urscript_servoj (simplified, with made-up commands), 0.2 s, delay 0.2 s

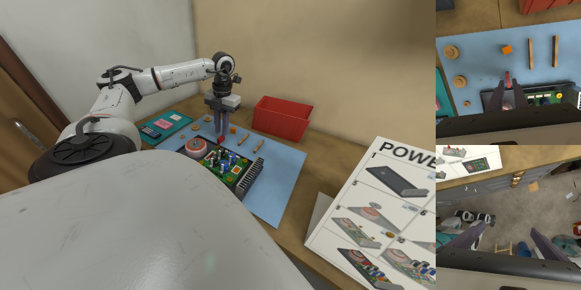R joints 30 116 -7 120 123 -100 24, 275 -416 217, 0 0 -100, 0 -100 0, 128. L joints 83 83 -75 99 -90 98 -142, 396 486 68, 0 0 -100, 39 -92 0, 23. Torso joints 365. Base. Head 58 42. Camera 115 71 441, 40 63 -67, 84 -54 0
right: servoj([0.5299, 2.0233, -0.1200, 2.0928, 2.1393, -1.7377, 0.4195])
right: rq_move(0)
left: servoj([1.4405, 1.4551, -1.3131, 1.7302, -1.5635, 1.7021, -2.4704])
left: rq_move(210)
set_torso([0.365])
set_base([0.000, 0.000, 0.0000])
set_head([1.0037, 0.7330])

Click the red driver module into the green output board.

left: servoj([1.4509, 1.4587, -1.3339, 1.7358, -1.5694, 1.6873, -2.4691])
set_base([0.000, 0.000, -0.0004])
set_head([1.0018, 0.7326])
